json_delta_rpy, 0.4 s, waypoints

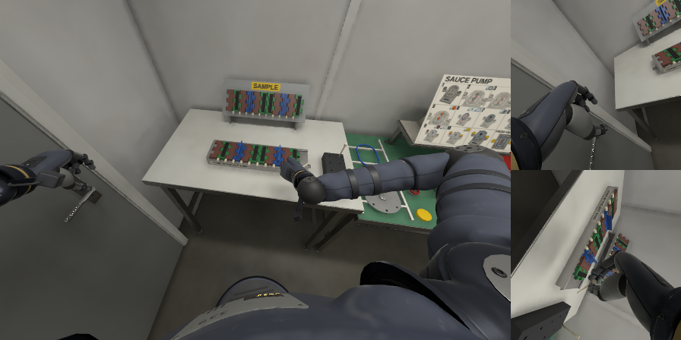R 488 -252 141, 51 -65 -56, 71 69 -16, 4, tips 15 37 125, 24 56 126, 7 57 125, -10 41 60, -22 40 55. L 479 375 287, 26 0 -97, -97 0 -26, 29, tips 15 -17 125, 15 -77 125, 6 -44 74, -10 -40 66, -22 -39 60. Base. Head -11 52. Camera 124 -14 664, 60 -12 -79, -19 -98 0

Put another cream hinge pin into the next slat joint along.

{"right": {"position": {"x": -37.3, "y": 41.5, "z": -55.1}, "rotation": {"roll": -16.6, "pitch": -14.2, "yaw": 25.1}, "grip": 0.00, "thumb": {"thumb_x": 0.8, "thumb_y": 6.5, "thumb_z": -1.8}, "index": {"index_x": -0.6, "index_y": -3.6, "index_z": -1.1}, "middle": {"middle_x": -0.3, "middle_y": -3.7, "middle_z": -1.7}, "ring": {"ring_x": -0.2, "ring_y": 0.2, "ring_z": -0.3}, "little": {"little_x": 0.4, "little_y": 0.0, "little_z": 0.0}}, "left": {"position": {"x": 0.0, "y": -0.3, "z": 0.0}, "thumb": {"thumb_x": 0.0, "thumb_y": 0.2, "thumb_z": -0.2}, "index": {"index_x": 0.0, "index_y": 0.1, "index_z": 0.0}, "middle": {"middle_x": 0.0, "middle_y": 0.0, "middle_z": 0.1}, "ring": {"ring_x": -0.1, "ring_y": -0.1, "ring_z": -0.2}, "little": {"little_x": 0.4, "little_y": -0.1, "little_z": -0.2}}, "base": {"forward": 0.1, "left": 0.0, "turn_left": 0.0}}
